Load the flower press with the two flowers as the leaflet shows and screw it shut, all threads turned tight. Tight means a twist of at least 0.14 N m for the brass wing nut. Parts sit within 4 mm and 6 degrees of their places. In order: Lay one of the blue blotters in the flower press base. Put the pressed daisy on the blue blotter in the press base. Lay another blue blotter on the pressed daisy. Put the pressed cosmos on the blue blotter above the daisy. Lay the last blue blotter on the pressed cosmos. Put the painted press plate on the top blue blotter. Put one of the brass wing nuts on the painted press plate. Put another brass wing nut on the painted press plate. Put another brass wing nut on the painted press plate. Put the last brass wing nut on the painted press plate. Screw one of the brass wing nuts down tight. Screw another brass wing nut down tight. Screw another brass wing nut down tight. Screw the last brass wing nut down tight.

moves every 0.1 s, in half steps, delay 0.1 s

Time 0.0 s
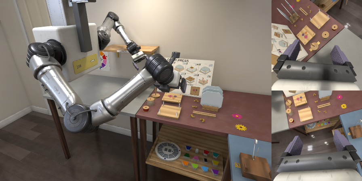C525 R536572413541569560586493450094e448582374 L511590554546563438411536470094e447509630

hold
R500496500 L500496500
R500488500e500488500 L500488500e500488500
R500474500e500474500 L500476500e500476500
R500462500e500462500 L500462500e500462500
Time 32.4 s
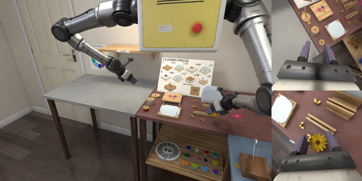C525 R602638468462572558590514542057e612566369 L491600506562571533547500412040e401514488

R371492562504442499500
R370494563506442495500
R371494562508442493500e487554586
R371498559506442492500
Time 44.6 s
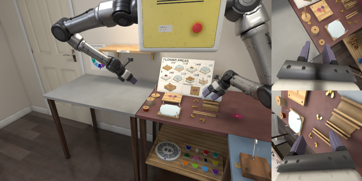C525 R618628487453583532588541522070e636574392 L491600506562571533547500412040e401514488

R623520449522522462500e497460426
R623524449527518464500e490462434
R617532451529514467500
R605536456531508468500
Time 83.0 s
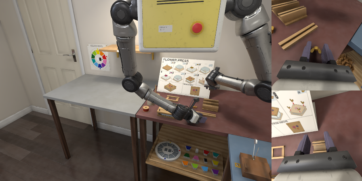C525 R629624519530567568591500460043e643577413 L597647464587544524528498404033e488587474

L477450520463464497500
L468460530456456498500
L461468537455454497500
L458476540455456497500
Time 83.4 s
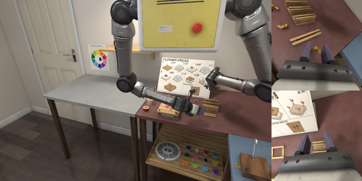C525 R629624519530567568591500460043e643577413 L592637468580551533551474418033e479587471

L456482541456456498500e459496493
L455486539456456498500e462496493
L453488541456456498500
L453490541456456498500
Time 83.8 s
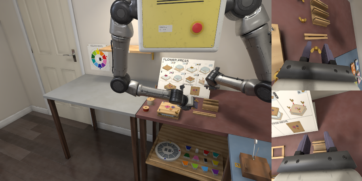C525 R629624519530567568591500460043e643577413 L582634476570560539571451450033e470586470

L453492541456456498500
L452494542456454498500
L452496539456454498500
L452498539456456498500
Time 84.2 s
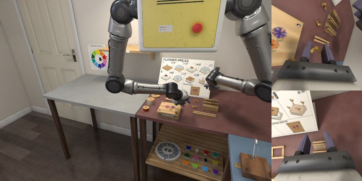C525 R629624519530567568591500460043e643577413 L572632484558572538579440492033e464585468

L453498541455456497500
L453500541455456497500
L453502538456456498500
L453504538456456498500
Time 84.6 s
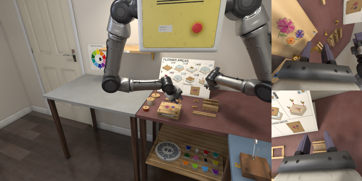C525 R629624519530567568591500460043e643577413 L562632492550581530573442536033e458584467

L452504539455456500500
L453506538456458498500
L455508537456458498500
L455512537456456498500
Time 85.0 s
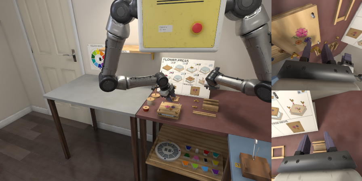C525 R629624519530567568591500460043e643577413 L552633500544588518555458572033e454582469

L455514537455456500500
L460522533456456498500
L466526527458458497500
L475528520465466499500
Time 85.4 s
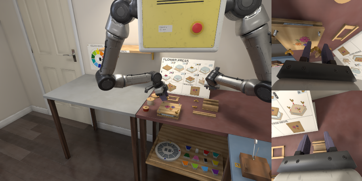C525 R629624519530567568591500460043e643577413 L543637507542591503528484595033e452581469

L482522513475476498500
L491512508486486499500
hold
hold
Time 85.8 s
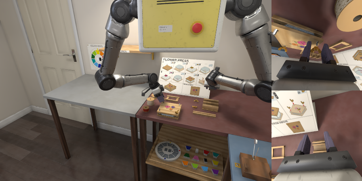C525 R629624519530567568591500460043e643577413 L540640509544590494512500599033e452581470

hold
L503502503
L501506504
L501510504
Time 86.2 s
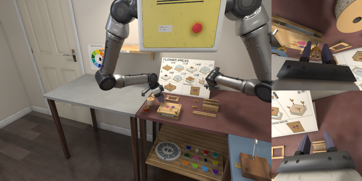C525 R629624519530567568591500460043e643577413 L540641510544590495513500599033e452581470

L500512500
L500510500
hold
hold
